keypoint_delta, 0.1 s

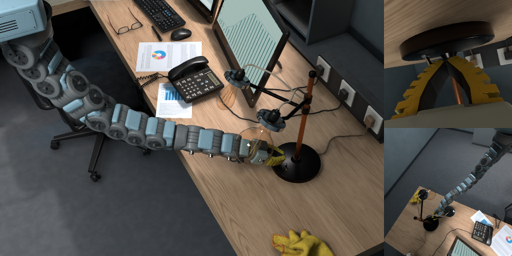R 295 1492 1223, 88 46 13, -15 0 99, 0. Base. Camera 1541, -2 73 68, 100 3 0

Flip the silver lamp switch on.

R509504498499501496498501504 B500500500
